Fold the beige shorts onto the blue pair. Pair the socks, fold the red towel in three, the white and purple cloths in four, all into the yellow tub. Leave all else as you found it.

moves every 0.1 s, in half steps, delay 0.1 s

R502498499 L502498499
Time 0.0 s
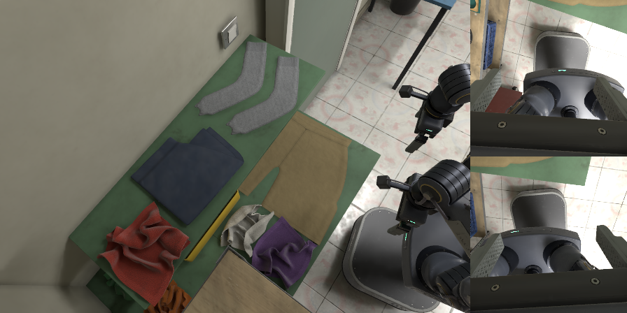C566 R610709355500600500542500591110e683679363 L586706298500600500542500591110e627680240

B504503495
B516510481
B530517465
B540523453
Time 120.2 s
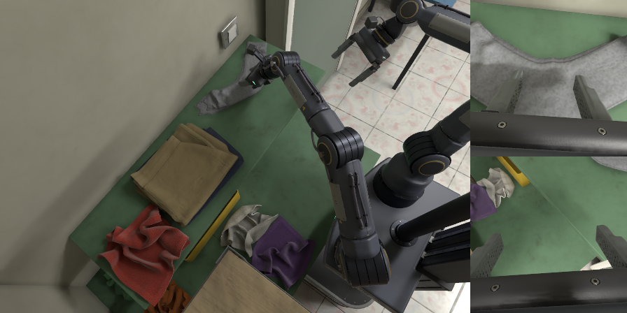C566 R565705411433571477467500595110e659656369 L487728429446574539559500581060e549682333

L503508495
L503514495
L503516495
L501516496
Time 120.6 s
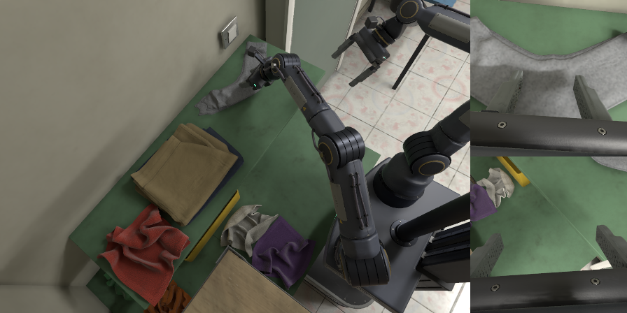C566 R565705411433571477467500595110e659656369 L488731428446574539559500581060e550682333

L501514496
L501512496
L501508497
L501506497
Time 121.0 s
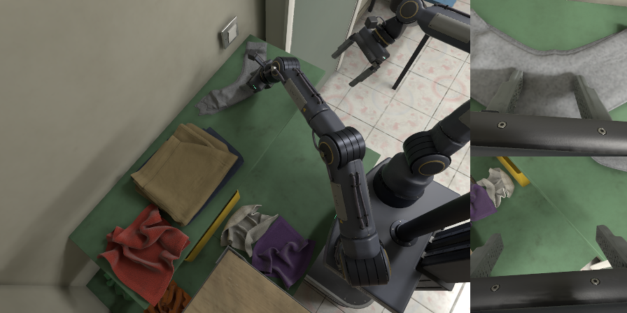C566 R565705411433571477467500595110e659656369 L488734428446574539559500581060e550682333

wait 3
L501502496
L501504496
hold
hold
L501504496499500498490
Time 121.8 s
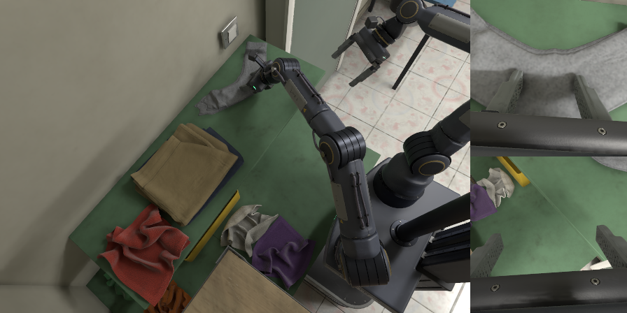C566 R565705411433571477467500595110e659656369 L488734428445574539559500581060e551682333

L501504496499500498490
L501504496500500500490
hold
hold
hold
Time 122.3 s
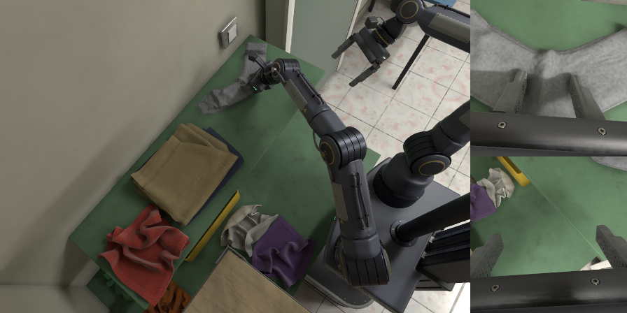C566 R565705411433571477467500595110e659656369 L488734428445574540559500581050e551682333

L501504497499500498493
hold
hold
hold
L499504496499500498492
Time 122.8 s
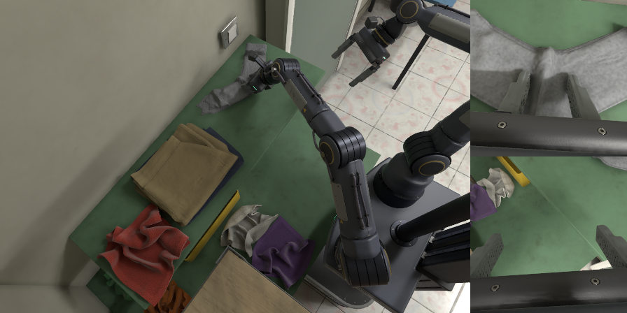C566 R565705411433571477467500595110e659656369 L488734428446574540559500581043e551682333

hold
hold
hold
L501504496500500500492
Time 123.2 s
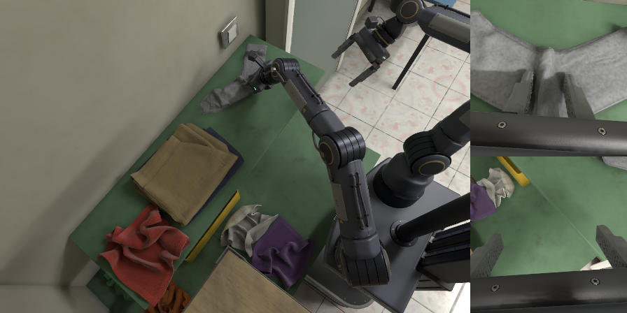C566 R565705411433571477467500595110e659656369 L488734428446574540559500581036e550682333

hold
hold
hold
L501504497497498499493
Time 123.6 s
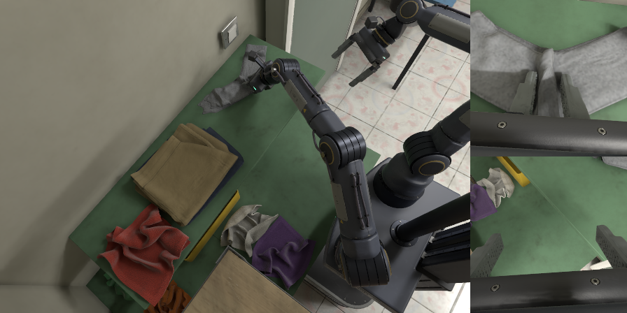C566 R565705411433571477467500595110e659656369 L488734428446574540559500581028e550682333

hold
L499504496500500500500
hold
L499504496499500498491
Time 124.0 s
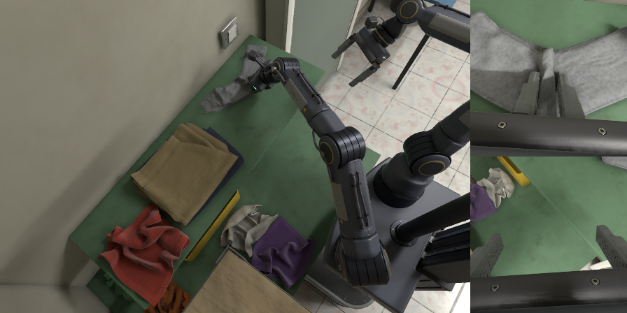C566 R565705411433571477467500595110e659656369 L488734428445574539559500581021e551682333

hold
L501504497
L501504497500500500500
L501504496500500500495
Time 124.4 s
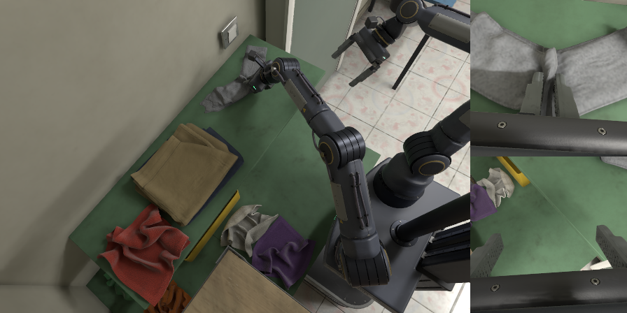C566 R565705411433571477467500595110e659656369 L488734428446574539559500581013e550682333

hold
hold
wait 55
L501490496
L503474495
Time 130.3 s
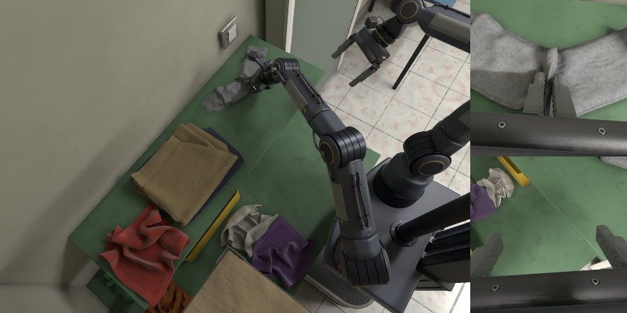C566 R565705411433571477467500595110e659656369 L488734428445574540559500581009e551682333

L504454492
L506440487
L510436484
L511440484
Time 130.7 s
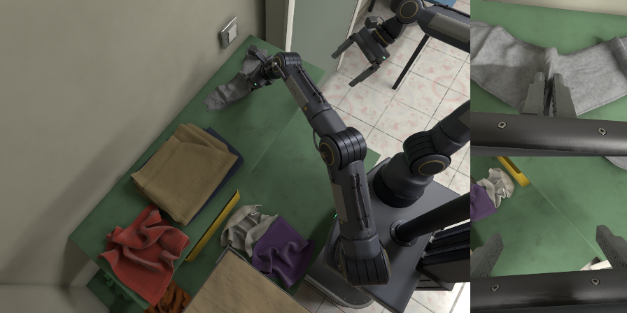C566 R565705411433571477467500595110e659656369 L489726427446574539559500581009e550680331

L511444484
L511446482
L512450477
L514450472
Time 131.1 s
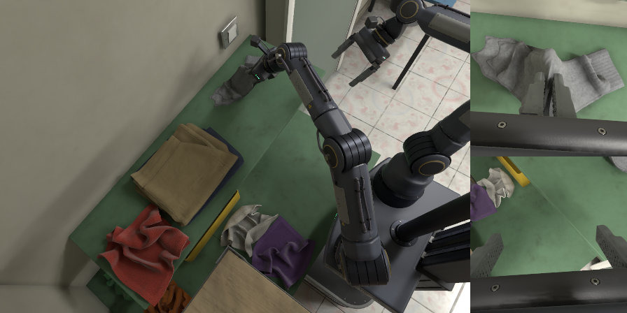C566 R565705411433571477467500595110e659656369 L491714424446574539559500581009e551675328

L517452467
L519450462
L519450456e522464465
L520452451
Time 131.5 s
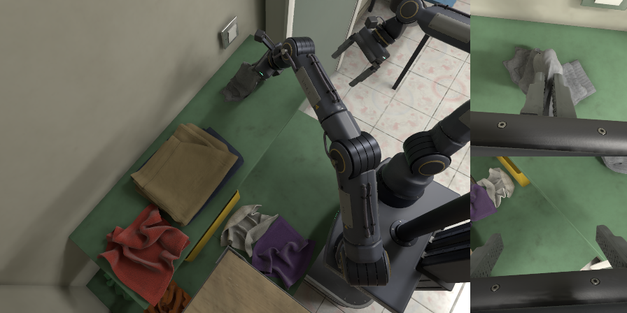C566 R565705411433571477467500595110e659656369 L494704418446574539559500581009e554669322

L519456450
L521460447
L520468445
L520472445
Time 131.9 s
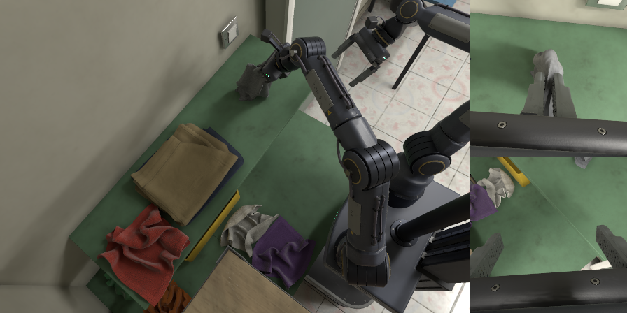C566 R565705411433571477467500595110e659656369 L498695409446574539559500581009e559660312

L520480445
L518488446
L516494446
L514498447
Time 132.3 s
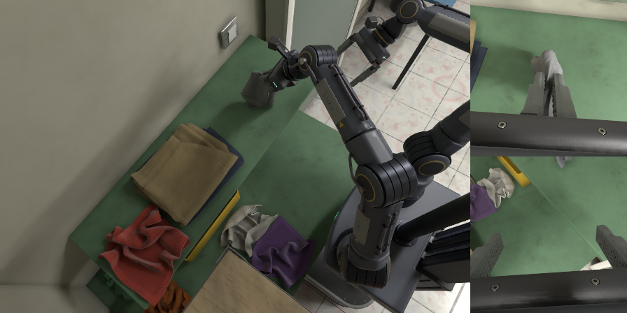C566 R565705411433571477467500595110e659656369 L503690397446574539559500581009e562654300

L514500445500498500500
L513500443
L512498441500498500500
L510498442500496500500
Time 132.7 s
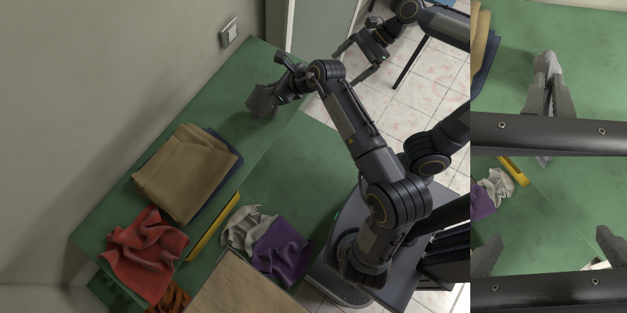C566 R565705411433571477467500595110e659656369 L506690385445574539558500581009e564649288

L510500440
L509500438500496500500
L508502434
L508502434499496498500
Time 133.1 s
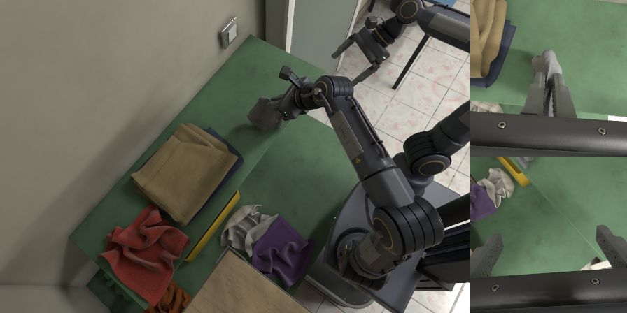C566 R565705411433571477467500595110e659656369 L508690373444574538556500583009e564647276

L507502432499496498500
L508504434498496501500
L507504432498494501500
L504504436500494500500
